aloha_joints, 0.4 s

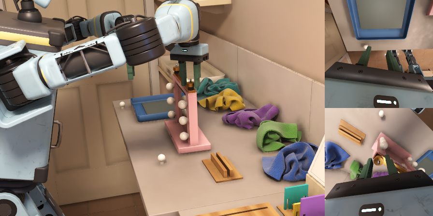R joints 122 26 -97 85 -74 92 15, 511 -123 234, 0 0 -100, -69 72 -1, 36. L joints 107 68 -85 123 -85 96 -141, 382 318 166, 1 0 -100, -26 -97 0, 44. Torso joints 488. Base. Camera 186 -1296 586, 18 92 -33, 97 -21 -6
[1.870, 1.192, -1.478, 2.140, -1.490, 1.671, -2.454, 0.40, 2.136, 0.450, -1.692, 1.491, -1.299, 1.611, 0.265, 0.32, 0.488, 0.000, 0.000, 0.000]

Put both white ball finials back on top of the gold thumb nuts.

[1.712, 1.449, -1.544, 2.222, -1.638, 1.505, -2.451, 0.40, 2.083, 0.452, -1.613, 1.486, -1.350, 1.664, -0.663, 0.32, 0.488, 0.000, 0.000, 0.000]
